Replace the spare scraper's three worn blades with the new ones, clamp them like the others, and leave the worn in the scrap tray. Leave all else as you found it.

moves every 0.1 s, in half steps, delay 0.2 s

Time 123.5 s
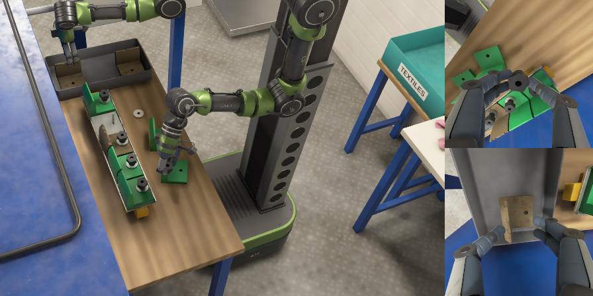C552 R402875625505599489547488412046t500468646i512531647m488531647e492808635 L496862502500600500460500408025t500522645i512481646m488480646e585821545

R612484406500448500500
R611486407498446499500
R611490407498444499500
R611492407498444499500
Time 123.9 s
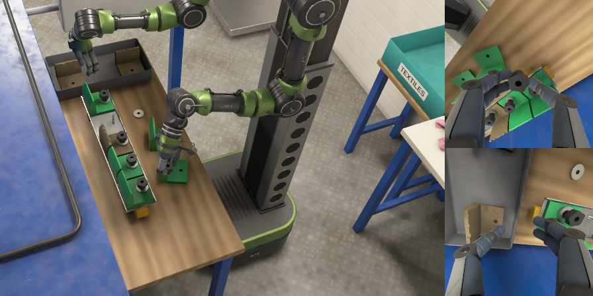C552 R421870610508599492568488427046t500468646i512531647m488531647e508815633 L497862501500600500460500408025t500522645i512481646m488480646e584821545

R612494406498442499500
R612496406498442499500
R612498406498444499500
R611500407500444500500
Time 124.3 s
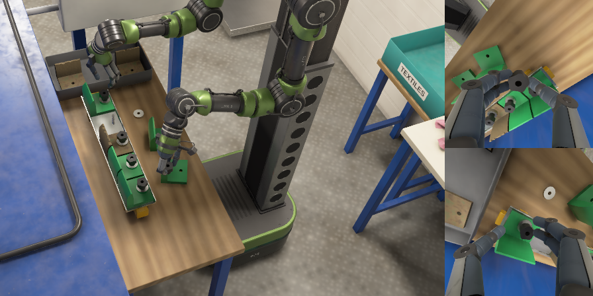C552 R439869594510599494587488453046t500468646i512531647m488531647e521819635 L497862501500600500460500408025t500522645i512481646m488480646e584821545

R611502407500448500500
R611506407499450497500
R611512407499454497500
R610518407498458499500
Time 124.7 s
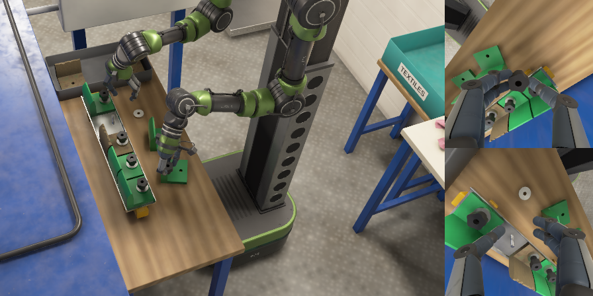C552 R457869579511599498598489483046t500468646i512531647m488531647e529820637 L497862501500600500460500408025t500522645i512481646m488480646e584821545

R598524419498466499500
R576530438498476499500
R550530461499484497500
hold
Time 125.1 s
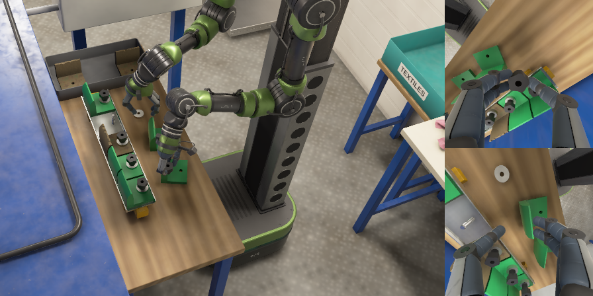C552 R475871563512599501599488508046t500468646i512531647m488531647e532820637 L497862501500600500460500408025t500522645i512481646m488480646e584821545

R510508493
L501498503
hold
hold
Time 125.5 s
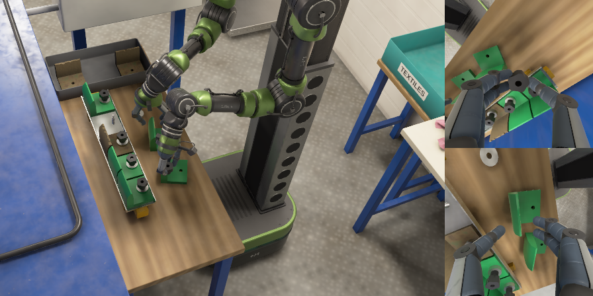C552 R481875558512599502598487514046t500468646i512531647m488531647e532820636 L497862501500600500460500408025t500522645i512481646m488480646e584821545

R504518502499500502500
R504540502
R504570502
R503588503
R501586503
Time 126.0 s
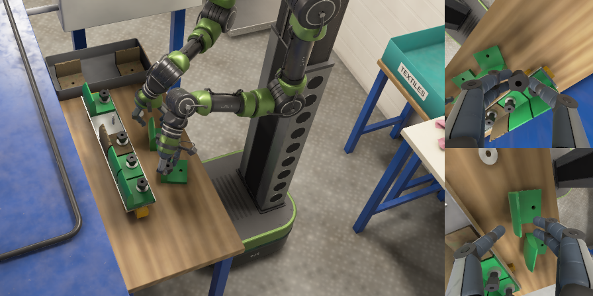C552 R481878558512599502598488515046t500468646i512531647m488531647e533820636 L497862501500600500460500408025t500522645i512481646m488480646e584821545

R501570503
R502542501
R502520501
hold
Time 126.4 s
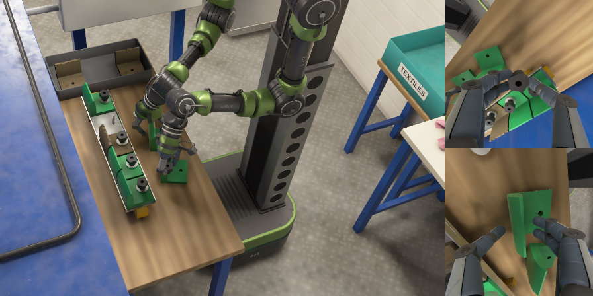C552 R481892558512599502598488515046t500468646i512531647m488531647e532820635 L497862501500600500460500408025t500522645i512481646m488480646e584821545

hold
R501500503
hold
Rt500505500i500495500m500495500
hold
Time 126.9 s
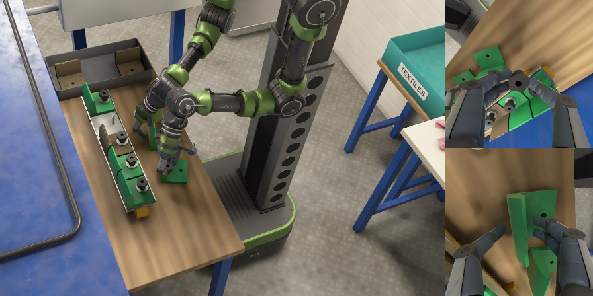C552 R481894558512599502598488515046t500468646i512531647m488531647e532820634 L497862501500600500460500408025t500522645i512481646m488480646e584821545

Rt500505500i500495500m500494500
Rt500505500i500495500m500494500
Rt500505500i500495500m500494500
Rt500505500i500495500m500494500
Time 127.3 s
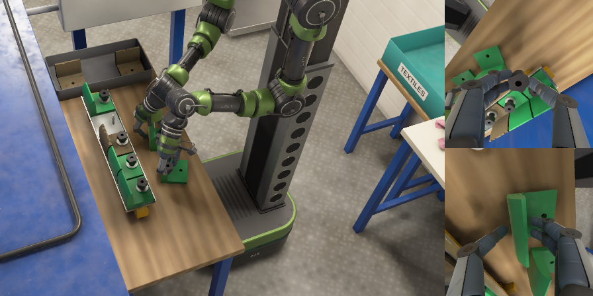C552 R481894558512599502598488515035t500474646i512526647m488526647e532820635 L497862501500600500460500408025t500522645i512481646m488480646e584821545

Rt500505500i500495500m500494500
Rt500505500i500495500m500494500
Rt500505500i500495500m500494500
Rt500500499i500495500m500494500
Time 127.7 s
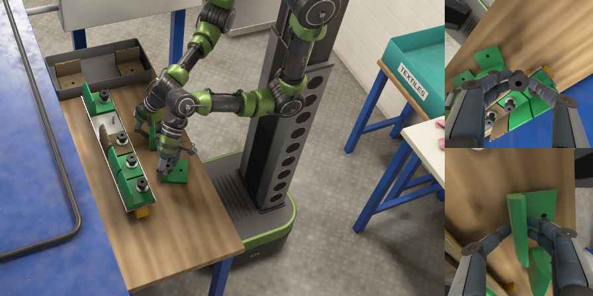C552 R481894558512599502598488515023t500480646i512520647m488519647e532820635 L497862501500600500460500408025t500522645i512481646m488480646e584821545

Rt500499500i500495500m500499500
Rt500507498i500496499m500495498
Rt500518494i500491496m500489495
Rt500525488i500485493m500482492
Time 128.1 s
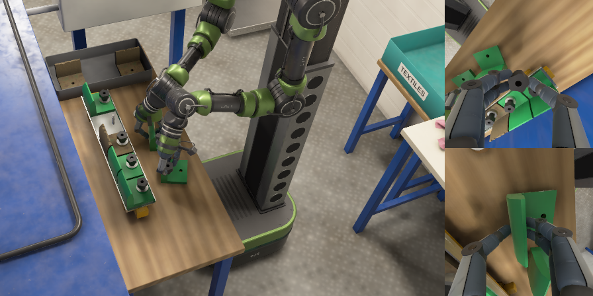C552 R481894558512599502598488515020t500479646i512516647m488516648e532820635 L497862501500600500460500408025t500522645i512481646m488480646e584821545

R502486501t500525487i500482492m500480491
R502466501t500524488
R493434501500498500500t500523489
R480404500500494500500i500481492
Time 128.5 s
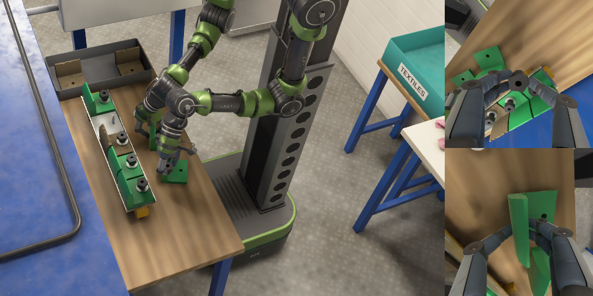C552 R481894558512599502598488514016t500483644i512516647m488516647e532820635 L497862501500600500460500408025t500522645i512481646m488480646e584821545

R458384501500488500500
R438380501500484500500
R419386501500482500500
R403396501500482500500
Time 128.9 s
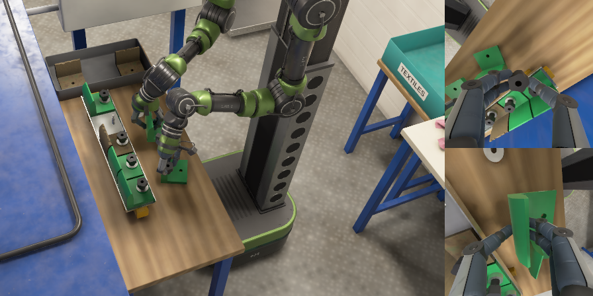C552 R477879558512599502598488518016t500483644i512516647m488516647e532820635 L497862501500600500460500408025t500522645i512481646m488480646e584821545

R393406500500480500500
R384416501500480500500
R377430500500480500500
R371444499499482502500
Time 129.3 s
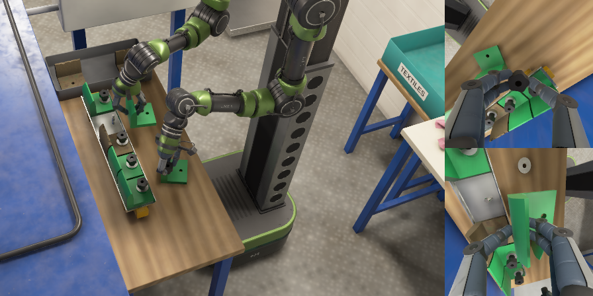C552 R461862558512599503595488529016t500483644i512516647m488516647e526819629 L497862501500600500460500408025t500522645i512481646m488480646e584821545

R384466501499486502500
R410494501499490502500
R444510503
R473512501
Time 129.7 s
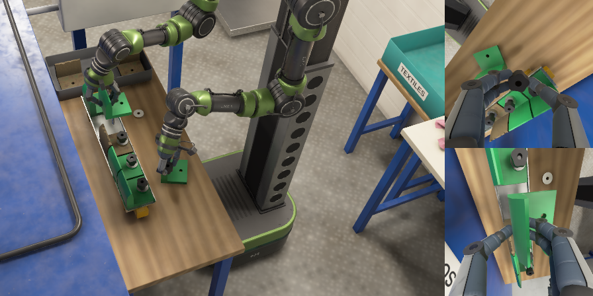C552 R441854558511599504592488538016t500483644i512516647m488516647e513814621 L497862501500600500460500408025t500522645i512481646m488480646e584821545

hold
hold
hold
hold
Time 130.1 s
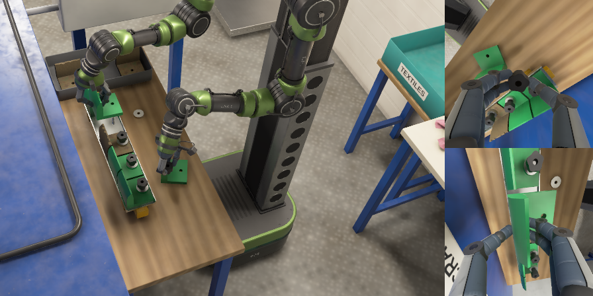C552 R435856558511599504591488540016t500483644i512516647m488516647e509813619 L497862501500600500460500408025t500522645i512481646m488480646e585821545

hold
Rt500522490i500481491m500479491
R501506503503498499500
R499520502507496494500
R499538502508496492500
R498552499
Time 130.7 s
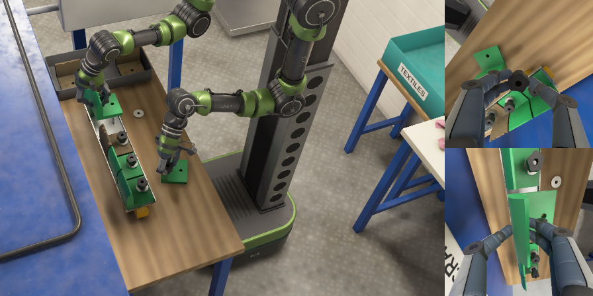C552 R435856558511599504591488540016t500483645i512516646m488516647e509813619 L497862501500600500460500408025t500522645i512481646m488480646e584821545

R500552500
R502544501
R503532503
R503524503
